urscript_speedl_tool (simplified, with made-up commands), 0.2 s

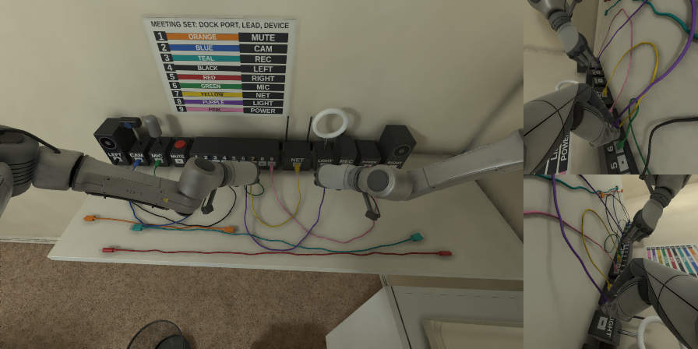R 202 556 495, 13 71 69, -98 0 19, 2, tips 16 37 135, 18 63 136, 7 49 67, -11 47 60. L -54 556 507, -8 71 70, -99 0 -12, 2, tips 16 -38 135, 17 -63 136, 7 -48 67, -12 -47 60. Base. Head 0 47. Camera 633, 0 73 68, 100 0 0

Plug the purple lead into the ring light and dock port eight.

right: speedl(in_tool([-0.025, -0.030, 0.057, -0.18, -0.01, -0.21]), a=5)
right: rq_move(255)
right: set_thumb([0.005, 0.000, 0.000])
right: set_index([0.000, 0.000, 0.000])
right: set_middle([0.000, 0.000, 0.000])
right: set_ring([0.000, 0.000, 0.000])
left: speedl(in_tool([-0.017, -0.095, 0.033, 0.17, -0.01, 0.16]), a=5)
left: rq_move(255)
left: set_thumb([0.000, 0.000, 0.000])
left: set_index([0.000, 0.000, 0.000])
left: set_middle([0.000, 0.000, 0.000])
left: set_ring([0.000, 0.000, 0.000])
set_base([0.000, 0.000, 0.00])
set_head([0.00, 0.00])
